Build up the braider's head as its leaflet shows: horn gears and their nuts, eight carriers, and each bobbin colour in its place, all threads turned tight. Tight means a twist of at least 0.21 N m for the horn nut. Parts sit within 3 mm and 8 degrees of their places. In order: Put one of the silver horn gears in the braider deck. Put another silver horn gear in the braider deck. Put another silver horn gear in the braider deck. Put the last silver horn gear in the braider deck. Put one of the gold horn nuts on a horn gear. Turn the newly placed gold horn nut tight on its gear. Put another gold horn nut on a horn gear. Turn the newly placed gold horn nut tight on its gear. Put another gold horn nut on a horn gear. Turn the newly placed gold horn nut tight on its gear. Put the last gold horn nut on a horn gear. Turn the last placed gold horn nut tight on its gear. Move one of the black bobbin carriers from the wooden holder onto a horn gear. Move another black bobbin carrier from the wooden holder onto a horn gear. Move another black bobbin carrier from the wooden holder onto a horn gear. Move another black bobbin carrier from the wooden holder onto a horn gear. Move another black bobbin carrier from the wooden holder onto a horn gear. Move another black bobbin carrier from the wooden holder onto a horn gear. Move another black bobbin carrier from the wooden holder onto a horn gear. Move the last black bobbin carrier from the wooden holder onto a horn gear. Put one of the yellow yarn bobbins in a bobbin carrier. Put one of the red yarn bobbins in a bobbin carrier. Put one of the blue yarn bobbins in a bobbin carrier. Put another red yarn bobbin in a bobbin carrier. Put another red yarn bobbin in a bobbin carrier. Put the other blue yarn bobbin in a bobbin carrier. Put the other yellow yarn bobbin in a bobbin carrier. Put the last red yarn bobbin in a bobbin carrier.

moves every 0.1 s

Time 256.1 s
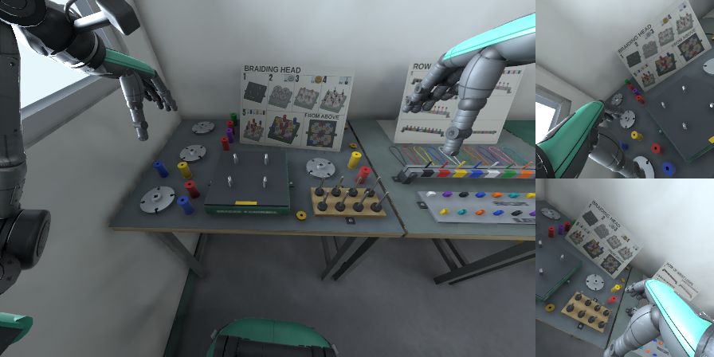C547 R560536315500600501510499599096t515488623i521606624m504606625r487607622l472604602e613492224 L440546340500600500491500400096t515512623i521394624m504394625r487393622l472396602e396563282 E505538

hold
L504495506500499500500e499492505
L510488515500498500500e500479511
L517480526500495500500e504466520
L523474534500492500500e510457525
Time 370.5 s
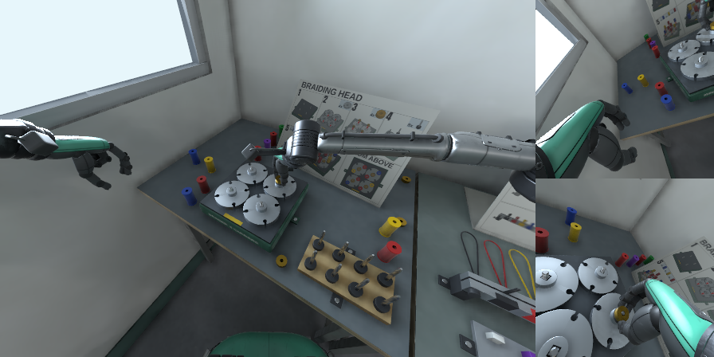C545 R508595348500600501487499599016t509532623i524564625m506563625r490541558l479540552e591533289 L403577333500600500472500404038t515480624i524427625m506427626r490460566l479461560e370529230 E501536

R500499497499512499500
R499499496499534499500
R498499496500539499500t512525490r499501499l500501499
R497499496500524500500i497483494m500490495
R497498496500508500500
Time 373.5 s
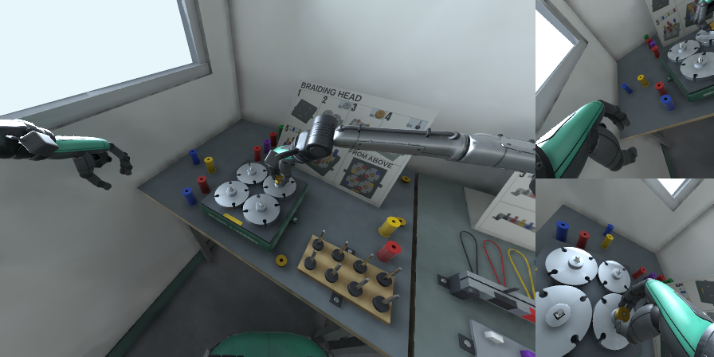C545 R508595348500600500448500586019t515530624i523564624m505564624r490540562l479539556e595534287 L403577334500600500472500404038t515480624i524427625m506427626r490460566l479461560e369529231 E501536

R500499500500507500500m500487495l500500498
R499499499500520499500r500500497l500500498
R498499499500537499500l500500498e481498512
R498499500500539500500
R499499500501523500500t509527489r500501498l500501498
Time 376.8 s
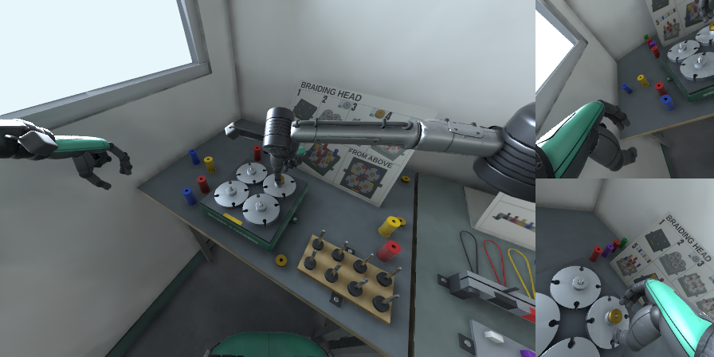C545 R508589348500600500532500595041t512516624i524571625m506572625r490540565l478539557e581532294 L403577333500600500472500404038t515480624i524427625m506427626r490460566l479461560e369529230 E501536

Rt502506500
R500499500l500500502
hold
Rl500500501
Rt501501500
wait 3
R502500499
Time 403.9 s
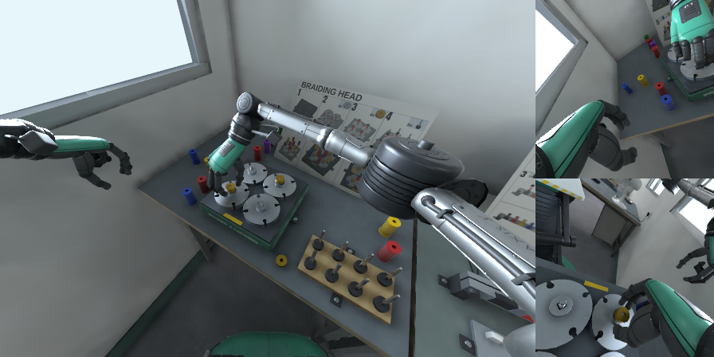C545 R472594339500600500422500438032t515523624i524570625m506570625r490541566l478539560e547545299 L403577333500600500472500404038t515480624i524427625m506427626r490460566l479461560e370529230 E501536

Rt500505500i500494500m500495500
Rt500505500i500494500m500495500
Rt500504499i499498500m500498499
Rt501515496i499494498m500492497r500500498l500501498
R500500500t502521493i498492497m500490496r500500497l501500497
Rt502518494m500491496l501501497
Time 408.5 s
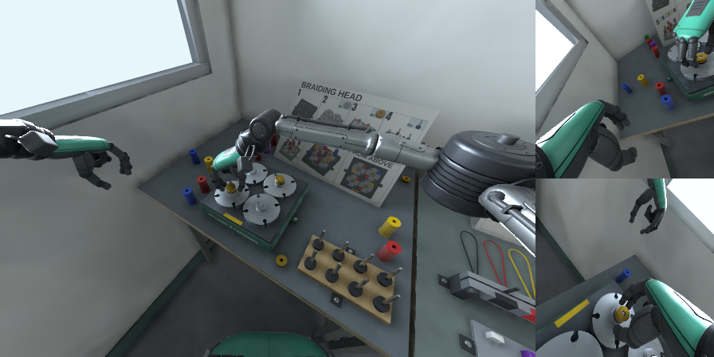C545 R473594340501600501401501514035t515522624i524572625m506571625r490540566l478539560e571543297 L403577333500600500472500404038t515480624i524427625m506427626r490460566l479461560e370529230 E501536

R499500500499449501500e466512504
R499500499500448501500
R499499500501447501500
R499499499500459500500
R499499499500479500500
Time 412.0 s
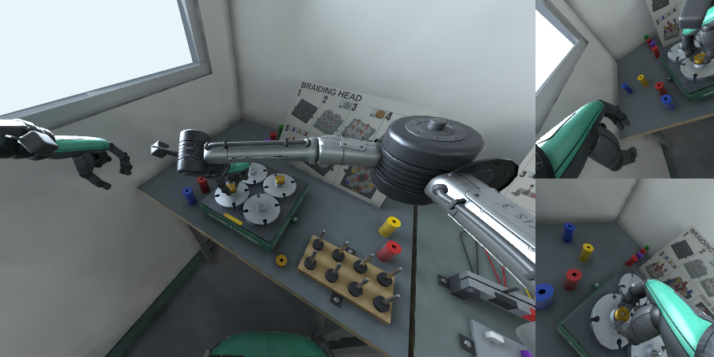C545 R472594340499600501541500591019t514530624i523564625m506563624r490543556l478542551e549539300 L403577334499600500472500404038t515480624i524427625m506427626r490460566l479461560e370529231 E501536

R501500501500545498500
R501500501499525498500
R501500500499509499500
hold
hold
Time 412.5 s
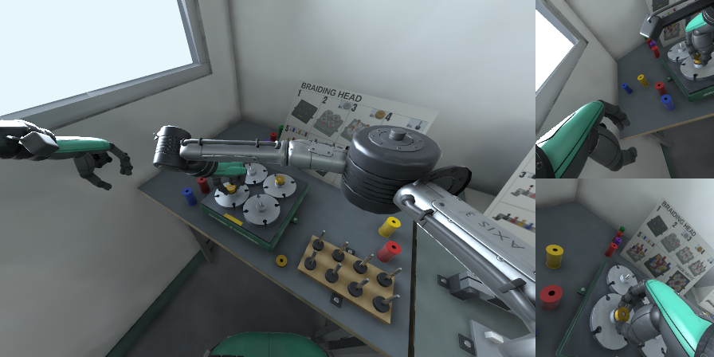C545 R472595340500600501567500574019t513530624i523564625m506563624r490543556l478542551e537541298 L403577334500600500472500404038t515480624i524427625m506427626r490460566l479461560e370529231 E501536

R501500501499499500500t504519494i499491497m500494498
R501500501499498500500t502507498i500497499m500498499
R501500501499497500500t500499500i500501500m500501500
R501500500499494499500t500499500i500501500m500501500
R501500500499478499500t500499500i500502500m500502500e519493505
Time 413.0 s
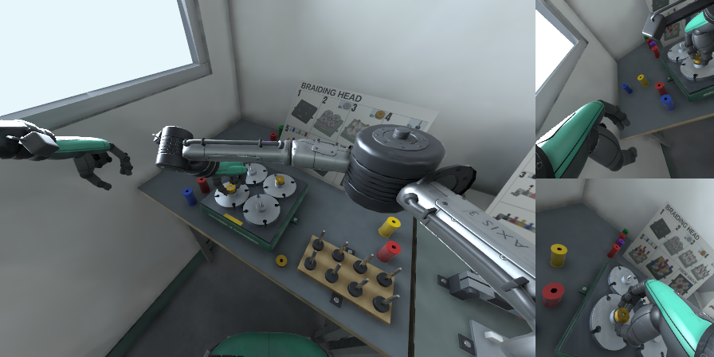C545 R472595340500600500561499579023t513527624i523565625m506564624r490543556l478542551e539540298 L403577334500600500472500404038t515480624i524427625m506427626r490460566l479461560e370529231 E501536

R501500500499460500500t500499500i500503500m500503500
R502500500499450500500t500495500i500505500m500505500r500500501l500500501
R502499499500447501500t501495500m500506500r500500503e549493502
R501499499500447501500t501495500i500503500m500504501r500499503l501498505
R501500499499447501500t501498500i500502500r500498507l500499503
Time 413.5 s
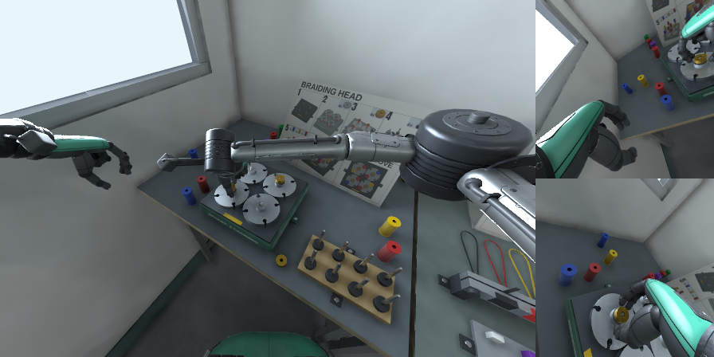C545 R472594340500600500480500598035t514521624i523570625m506571625r490542559l478540554e559536300 L403577333500600500472500404038t515480624i524427625m506427626r490460566l479461560e369529230 E501536

R500500499499447500500t501500500r500499504l501498506e536500495
R500500500499447501500r500501504
R500499500500450501500r500500502
R501499501500454502500r500500502l500500502e511502497
R500500501499455501500
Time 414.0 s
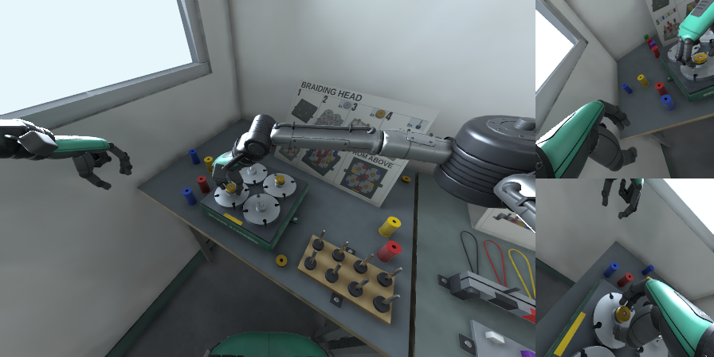C545 R472595340501600501413501549035t515522624i523571625m506571625r490541565l478539559e572537297 L403577333500600500472500404038t515480624i524427625m506427626r490460566l479461560e370529230 E501536

R500499502499455501500r500499501
R499500500499453501500r500499501
R500499501500451501500
R500499500500448501500
R499500500500447501500e448504504
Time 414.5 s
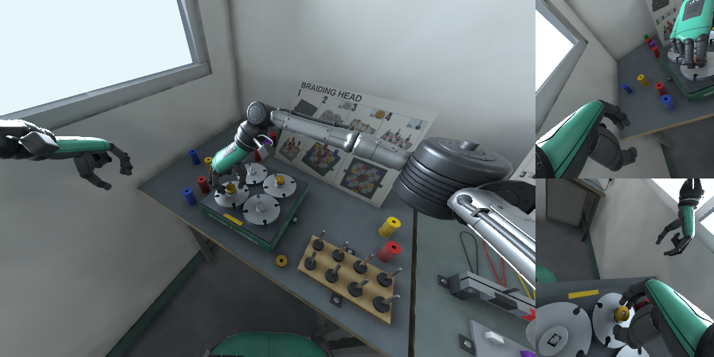C545 R473595340501600501403501476035t515522624i523571625m506571625r490540566l478539560e562546298 L403577334499600500472500404038t515480624i524427625m506427626r490460566l479461560e369529230 E501536

R499499499499455501500
R499499499500473500500
hold
hold
hold
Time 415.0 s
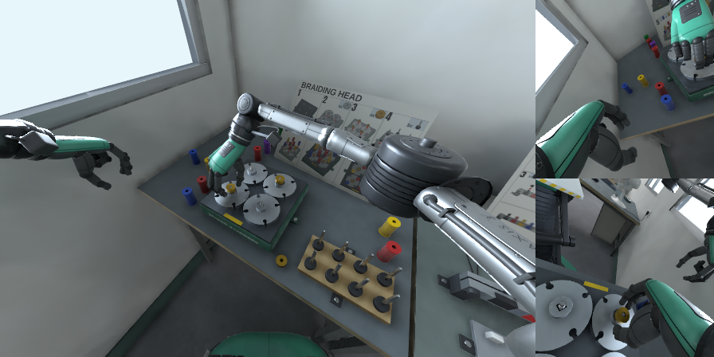C545 R472595339500600500421500439035t515522624i523571625m506571625r490540566l478539560e548545299 L403577333500600500472500404038t515480624i524427625m506427626r490460566l479461560e369529230 E501536

Rt500501500i500499500m501498500
Rt500507500i500493500m501493500
Rt500506500i500494500m500495500
Rt501510498i500496499m500496498r500500499l501500499
Rt500499500i500498500m500497500r500500501l501500500
Ri500496500m500496500
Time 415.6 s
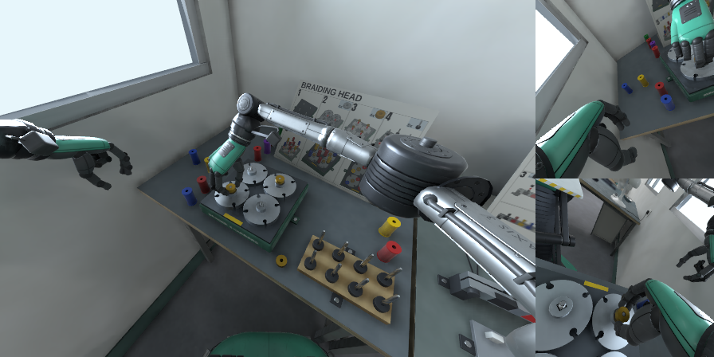C545 R472595339500600500421500439023t515528624i523566625m506566625r490540565l479539559e548545299 L403577333500600500472500404038t515480624i524427625m506427626r490460566l479461560e370529230 E501536

Ri500497501m500501501r500500501
Rt500501500i500498500m500499500
Rt501512497i499496498m500495497r500500498l500500499
Rt502522494i499491497m499489496r500500497l500500497
R500500500500501500500t502517495i499493497m499492496l501500497
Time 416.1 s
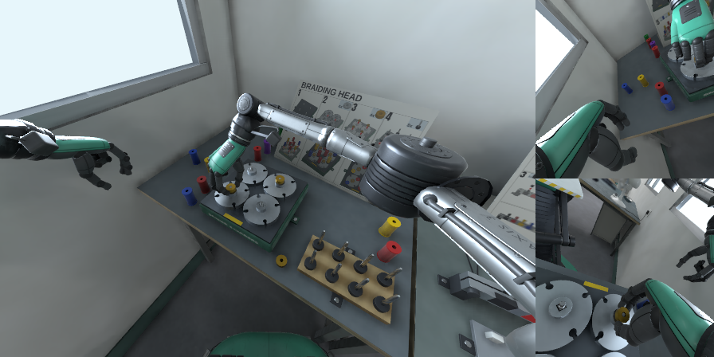C545 R472595339500600500421500439020t515528624i523563625m506564625r490540565l479539559e548545299 L403577333500600500472500404038t515480624i524427625m506427626r490460566l479461560e370529230 E501536

R500499501500517500500t501518494i499491497m499491496r500500497
R500499501500537500500r500500497l501501497e543500501
R501499501500550500500t501519494m500491497
R501499500500553500500t501522493i498489497m500489496r500500497
R501499500500551501500t502524491i498488496m500487495r500501497l500500498
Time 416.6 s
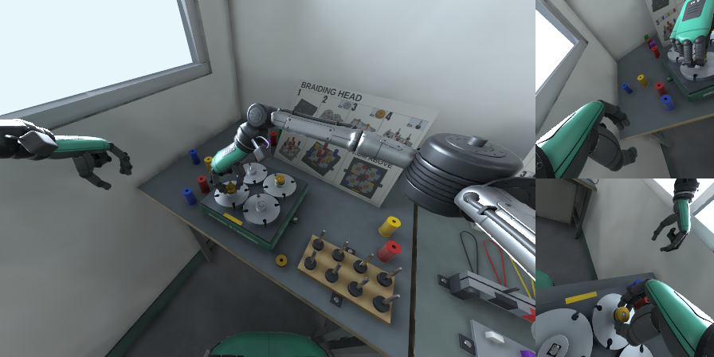C545 R472595340501600500401501484019t515529623i524563625m506564625r490540561l479540555e565544298 L403577333500600500472500404038t515480624i524427625m506427626r490460566l479461560e369529230 E501536

R501500500500548501500t502525490i498487495l500500498e525476497
R501500500500546500500m499486494r500501497l500500498e514481498
R500500500500545499500t502525491i498488496l500501498e504500499
R500500500500547500500
R501499501500550500500t502524491r500501499
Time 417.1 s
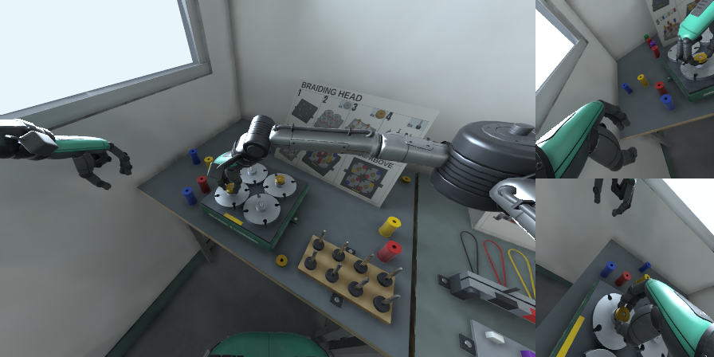C545 R472595340500600500426501567018t515530623i524562625m506564625r490541557l479541552e572539297 L403577333500600500472500404038t515480624i524427625m506427626r490460566l479461560e370529230 E501536

R501499501501553499500
R500499501501554499500t502523492m500487495r499501499l500501499
R500499501501554499500
R501499501500554500500e454503502
R501499501500554499500t501522492i498490496m499489495r500501500e449499500
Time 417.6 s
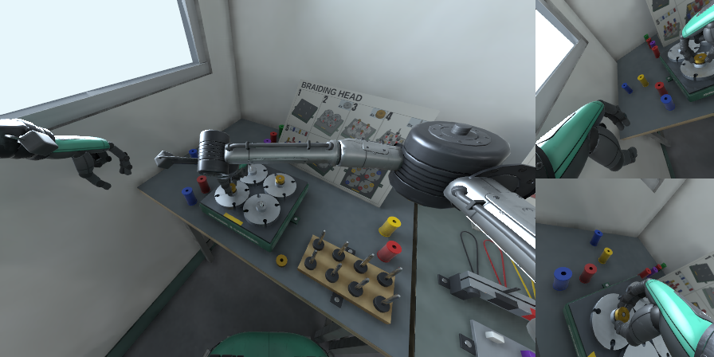C545 R472594340500600500509500600019t515529624i524562625m506563625r490542556l478542551e555540300 L403577333499600500472500404038t515480624i524427625m506427626r490460566l479461560e370529230 E501536

R501499500500554499500i498491497
R501499500500549499500
R501499500500531499500t502522493m500490496e471503494
hold
Rt502515496i499495498m500493497
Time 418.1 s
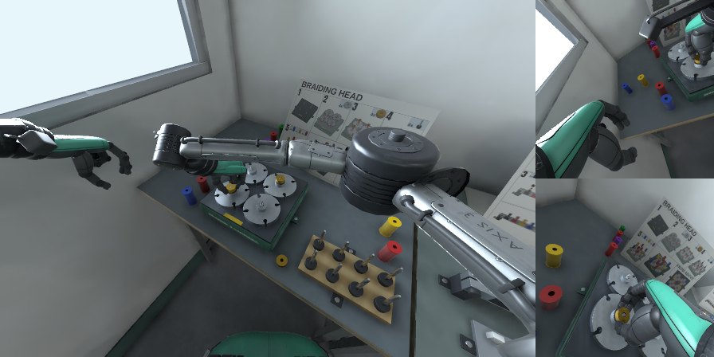C545 R472594339500600500567500574019t514529624i524562625m506563625r490543556l478542551e537541298 L403577333500600500472500404038t515480624i524427625m506427626r490460566l479461560e370529230 E501536

Rt502516495
Rt502518495i498494498m500492497
R501499499500499500500t501509498i499497499m500496499
R501499500500498500500t499500500i500499500m501500500
R501499500500497500500t500499500i501501500m500501500
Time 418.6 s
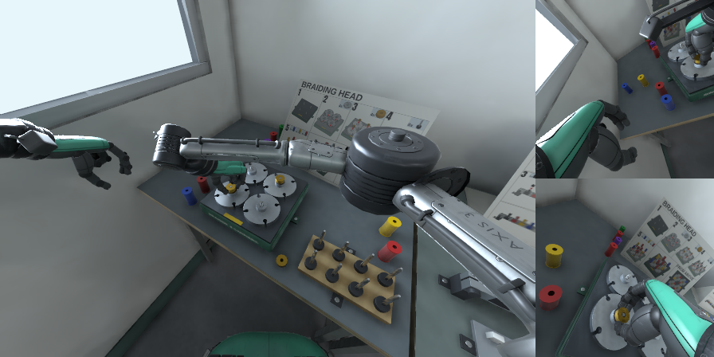C545 R472594339500600500567500574020t515528624i523563625m506563625r490543556l478542551e538541298 L403577333500600500472500404038t515480624i524427625m506427626r490460566l479461560e370529230 E501536

R501500500500496500500t500499500i500501500m500502500
R500500500500484500500t500499500i500502500m499502500
R499500500500466500500t499498500i500503500m500503500
R499500500500453501500t500495500i500506501m500506500r500499504l500499501e543491506
R500500499500448501500t500496500i500506501l501498505
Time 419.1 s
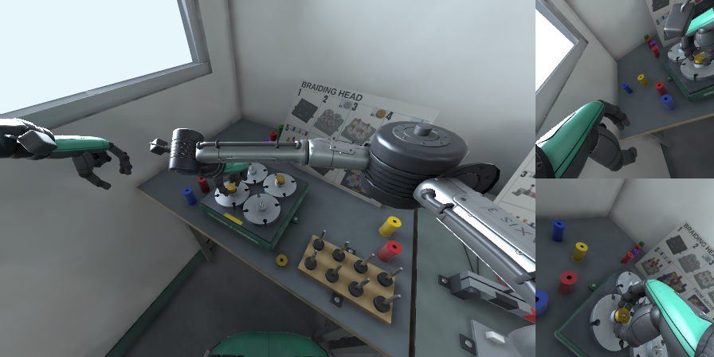C545 R472594340501600500532500595029t514524624i524566625m506568625r490543557l478542551e548540299 L403577333500600500472500404038t515480624i524427625m506427626r490460566l479461560e370529230 E501536

R500499498499447501500t500498500r500498507l500498504
R500499497499446501500i500502500l501498506e546497497
R500499498500446501500t500501500r500501503
R501499498500447501500r500500502l501500504
R501500499499449501500r500500502l500500502
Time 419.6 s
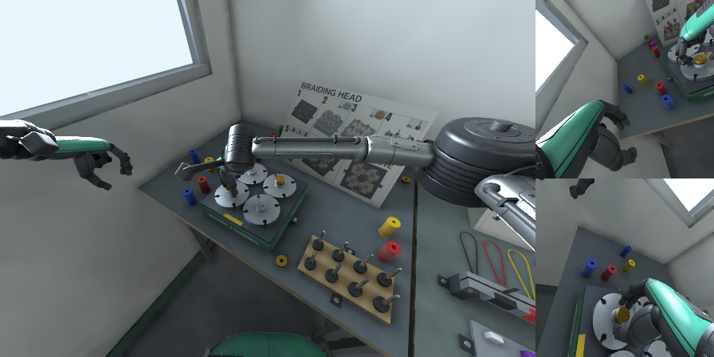C545 R472595339502600500445501583034t515522624i524571626m506571625r490542564l479539558e568539298 L403577334500600500472500404038t515480624i524427625m506427626r490460566l479461560e370529231 E501536

R500499500499451502500r500499502e516499497
R500499500500453502500l500500501
R500499500500454502500
R501499500500453501500
R501499500499451501500
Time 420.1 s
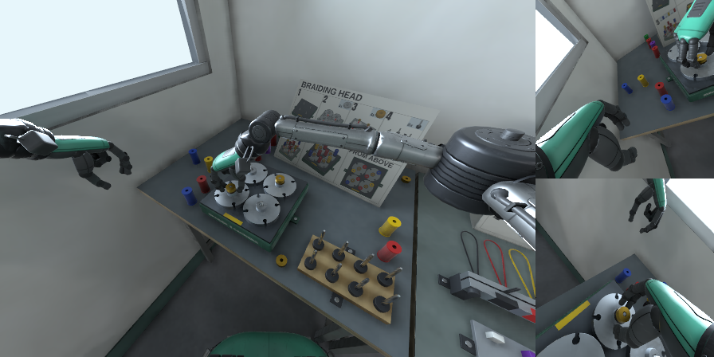C545 R472595339501600500403501525034t515522624i524571625m506571625r490541566l479539560e570542297 L403577333500600500472500404038t515480624i524427625m506427626r490460566l479461560e370529230 E501536

R500499500499449501500
R499500500500447501500e452505504
R499500500500450501500
R499498500500467501500
R500499499
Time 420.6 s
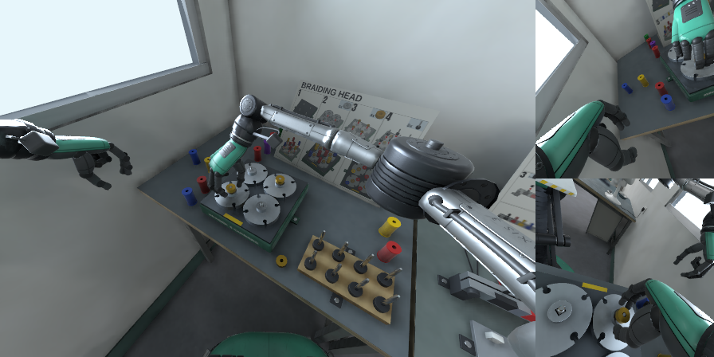C545 R472595339499600500420499441034t515522624i524571626m506571625r490541566l479539560e550546299 L403577334500600500472500404038t515480624i524427625m506427626r490460566l479461560e370529230 E501536

hold
hold
hold
Rt500506500i500494500m500495500
Rt500511500i500489500m500489500
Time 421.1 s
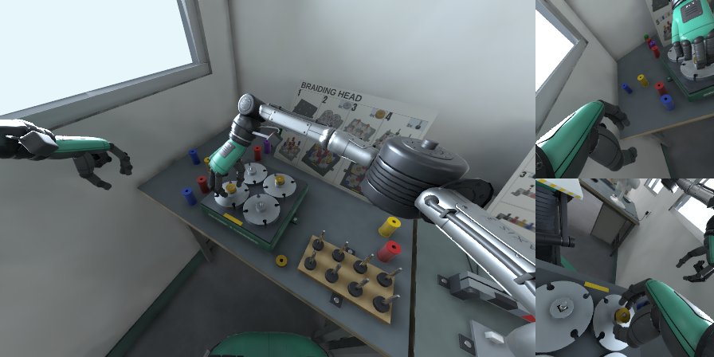C545 R473595339500600500421500439032t515523624i524570626m506570625r490541566l479539560e549545299 L403577333500600500472500404038t515480624i524427625m506427626r490460566l479461560e370529230 E501536

Rt501504499i499497499m500498499
Rt501513497i499494498m500494498r500500498l500500498
Rt502523492i498491496m499490495r500500497l501500497
Rt503528490i498487496m499486495
R500500500500510499500t502523492i499490497m499488496r500500497l501501497
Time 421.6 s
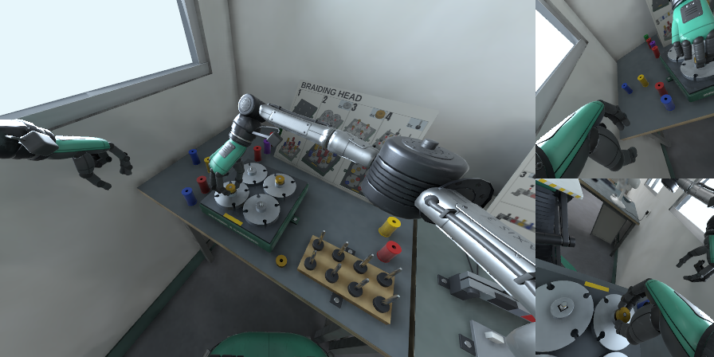C545 R473595339500600500421500439018t515530624i523562624m506565625r490541563l479539557e549545299 L403577333500600500472500404038t515480624i524427625m506427626r490460566l479461560e370529230 E501536

R500500500500529499500t502518494i499492498m500490497r500500497
R500500500500545500500t501518494i499493498m500491497l500500498e550499499
R500500500500551500500r500500497l500500498
R500500500500550500500t501521493i499491497m500489496l500500498
R500500500500547500500t501524492i498489497m500487495r500501497l500501498
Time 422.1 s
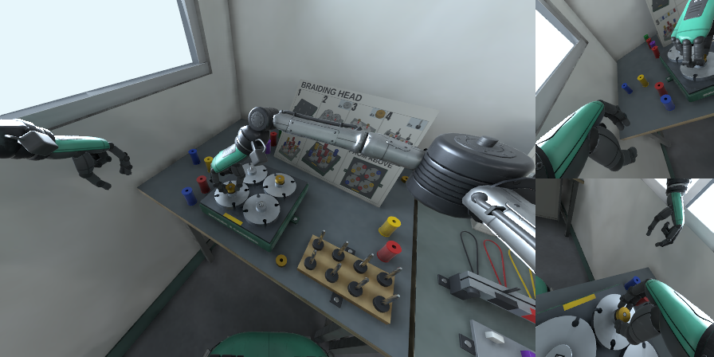C545 R472595339501600500400501503019t516530624i524562625m506565625r490540559l479540554e567543298 L403577333500600500472500404038t515480624i524427625m506427626r490460566l479461560e369529230 E501536

R500500500501546500500t502526490i498488496m500486494l500501498
R500501500500545500500r500501498e508491499
R500501501500545500500r500501498e498507500
R500500501500547500500l500501499
R500500502500550499500
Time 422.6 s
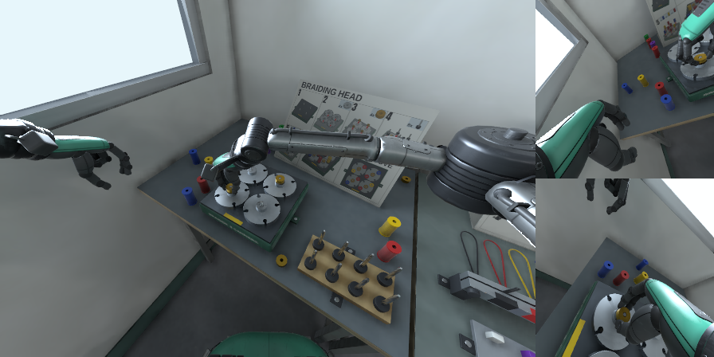C545 R472594339500600500431500573018t515531624i524562625m507566625r490542556l478541552e571541297 L403577333500600500472500404038t515480624i524427625m506427626r490460566l479461560e370529230 E501536

R500500502500552499500
R500500502500550499500t502520493i499492497m499489496r499501499
R501500502501535500500t505520493
Rt508523491i498492497m499486494
R503499502500504499500t511526490i497492497m499485493
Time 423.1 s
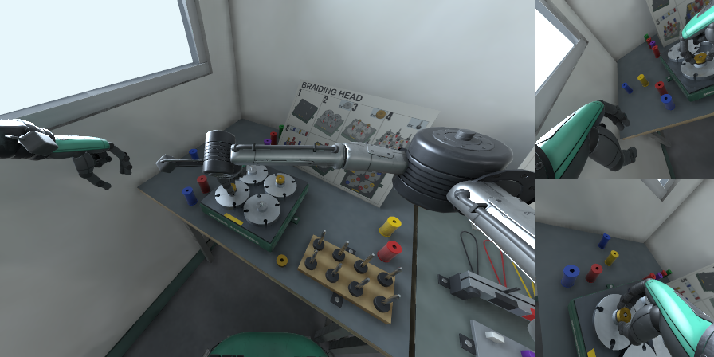C545 R472595339500600501489499599018t508531623i525560624m507566625r490543555l478542551e560542299 L403577333500600500472500404038t515480624i524427625m506427626r490460566l479461560e370529230 E501536

Rt512526490
Rt513526490i497491497m498484493
R502499502500511500500t513527490
R502499503500532500500e474500500
R502499503500539500500
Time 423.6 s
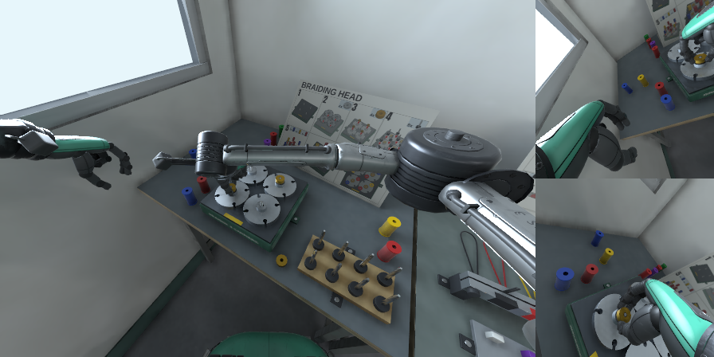C545 R471595340500600500507500600017t512530624i524561624m505564624r490543555l478542551e555542300 L403577333500600500472500404038t515480624i524427625m506427626r490460566l479461560e370529231 E501536

R501499502500526500500t510527489i497490496m501488495
hold
hold
R502499502499523500500t512527490
R502499502499542500500e460504494
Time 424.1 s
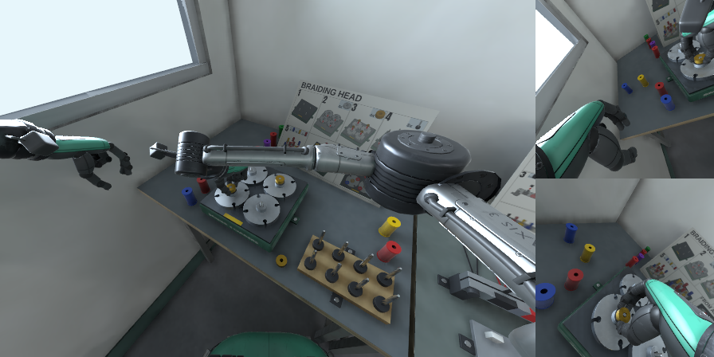C545 R471595340500600501531499595018t512530624i524561624m506564625r490543555l478542551e546544299 L403577334500600500472500404038t515480624i524427625m506427626r490460566l479461560e370529230 E501536

R501499502500536499500
R502499501500516499500
Rt515527489m499489495
hold
hold
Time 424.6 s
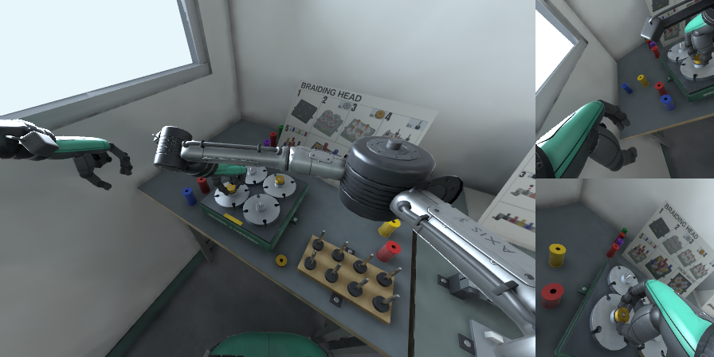C545 R472595340501600500565499576019t511529624i523562624m506563624r490543555l478542551e538544298 L403577334499600500472500404038t515480624i524427625m506427626r490460566l479461560e369529231 E501536

Rt507514496i499494498m500495498
R500500502500499501500t499500500i500499500m501500500
R500500502500497501500t500499500i500501500m500501500
R499500501499493500500t500499500i500502500m500502500
R499500500499478500500t501500500i500503500m500503500
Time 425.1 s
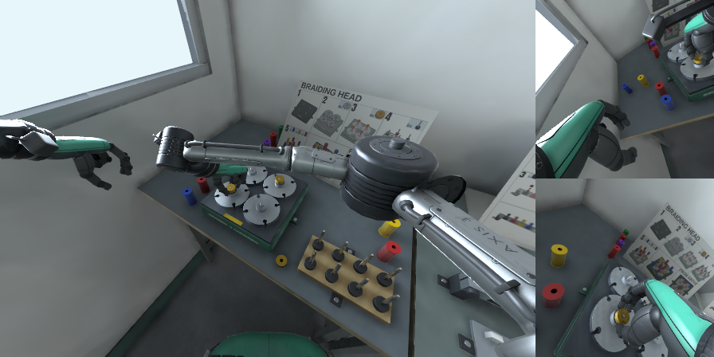C545 R472595340501600501561499579023t509526624i523563624m506564624r490543555l478542551e539544298 L403577334500600500472500404038t515480624i524427625m506427626r490460566l479461560e370529231 E501536

R499500499499461500500t501499500i500504500m500504500
R500500499499451501500t503495500i500506501m500507501r500499504l501498502e546492506
R500499499499449501500t505495500i500506501m500505501l501498503
R500499498499449501500t504497500r500498507l501498506
R500499498500449501500t502500500r500499504e543498497
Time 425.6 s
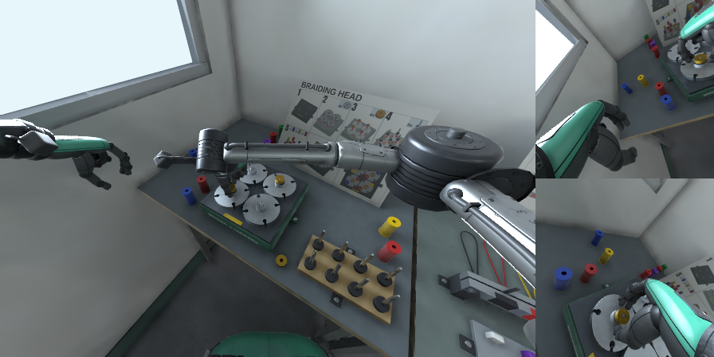C545 R472594340501600500498500600034t513521624i523570625m506571625r490542559l479540553e559542299 L403577333500600500472500404038t515480624i524427625m506427626r490460566l479461560e369529230 E501536

R500500498500449501500r500500502
R501500498500452501500r500500502l500500502
R501499499500468502500i500501500l500500502
R500499500500486502500r500500502
Rr500500502l500500502
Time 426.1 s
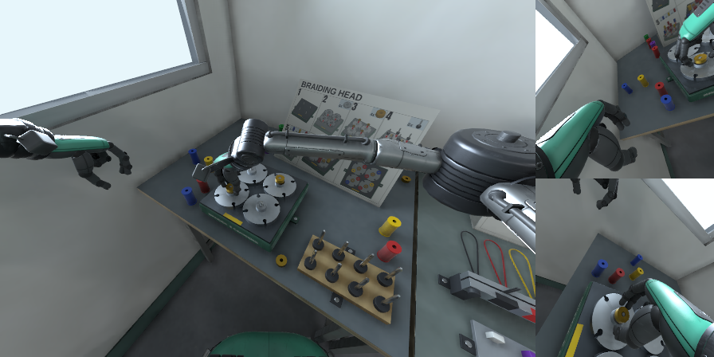C545 R472594340500600501433500574034t514522624i523571625m506571625r490541564l478539559e571542297 L403577333500600500472500404038t515480624i524427625m506427626r490460566l479461560e369529230 E501536

hold
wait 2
Rl501500500
R500500499
R500500498
hold
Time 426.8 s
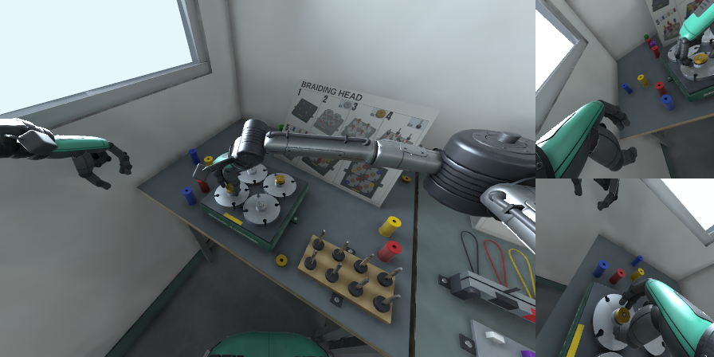C545 R472594339500600501433499574035t514522624i523571625m506571625r490541566l479539560e571542297 L403577333500600500472500404038t515480624i524427625m506427626r490460566l479461560e370529230 E501536

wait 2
Rt501505500i500494500m500495500
Rt501511500i500489500m500489500
Rt500511500i500489500
Rt500506499i500497499m500498499l500500499
Rt501515495i499495497m500494496r500500498l500500497
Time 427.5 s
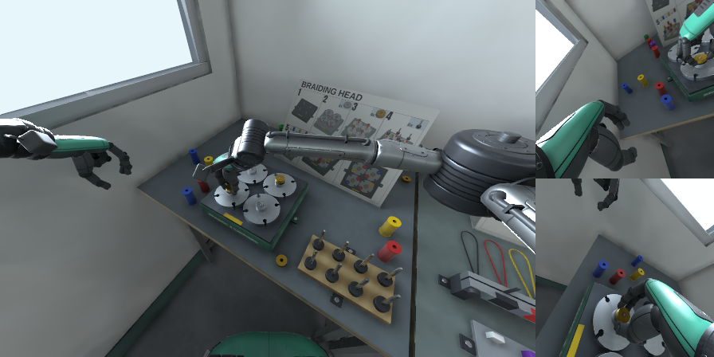C545 R472594339500600501433499574021t515528625i524563626m506565626r490541566l479539560e571542297 L403577333500600500472500404038t515480624i524427625m506427626r490460566l479461560e370529230 E501536

Rt503525490i498491496m499489494r500500497
R500499500499512500500t503525490i498489496m499487494e493495502
R499499501499533499500t502526490i498488496m499484494r500500497l501501497
R499498502500538499500i498487496r500500497
R500498502501524500500t506526490i499489496
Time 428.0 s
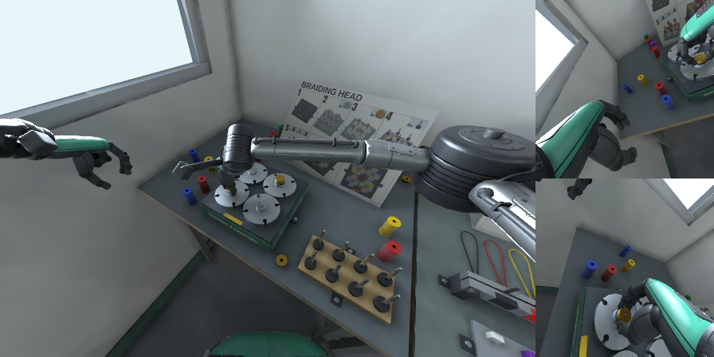C545 R471595339500600500460501592018t510531623i523561624m506566625r490541561l479540555e566541299 L403577333500600500472500404038t515480624i524427625m506427626r490460566l479461560e370529230 E501536

Rt510527490i499491497m499483493r500501497l500500498
hold
Rt512526490m500484493r500501497l500500498
R501498502500504499500
R501499502500523499500
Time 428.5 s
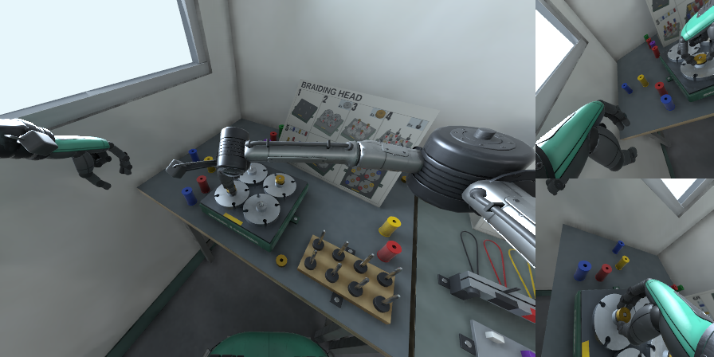C545 R471595339500600500468500595018t510530623i525560624m506566625r490542558l479540553e564541299 L403577333500600500472500404038t515480624i524427625m506427626r490460566l479461560e370529230 E501536

R501498502500540499500t512525490i497492497r500501498l500501499e467499503
R501498502500534500500
Rt516524491i497493497l500501499
R505499502500504499500t507524492i498493498m499480492l500501499
Rt502523492i498493498m499479491 L503498500500501500500
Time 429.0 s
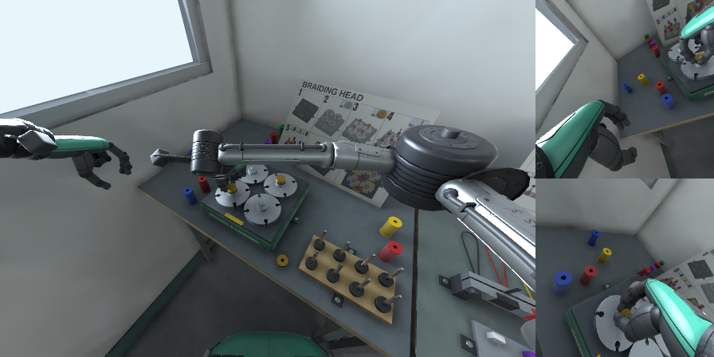C545 R471594339499600500505500600007t523539621i523557623m506566625r490543556l478541551e555542299 L403577333500600500472500404038t515480624i524427625m506427626r490460566l479461560e370529230 E501536

Rt494513495i498493498m499479491
Rt492513495i499493498m499484494
R505499497t491506498i499493498m499488496
Rt492500501i500496499m499492497r500500501l500500501
R504500496500499500500t492489504i500503500m500499498r500500503
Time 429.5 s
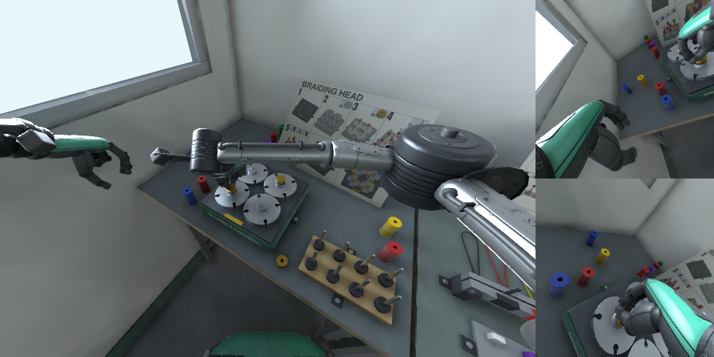C545 R471594340500600501506499600000t527550618i523556624m506561625r490543556l478542551e555541299 L403577333500600500471500404038t515480624i524427625m506427626r490460566l479461560e370529230 E501536

R504500496499497500500t490476506i501512501m500507499r500498508l501498505 L501499498
R505500496499496499500t490473506i501515501m500510500r500498506l501497507
R505500496499486499500t488469506m500511501r500499503l501498506
R504503496499469499500t487467506m500506501r500500502l500499504
R504503498499455500500t485474502m500502500r500500502e538499496
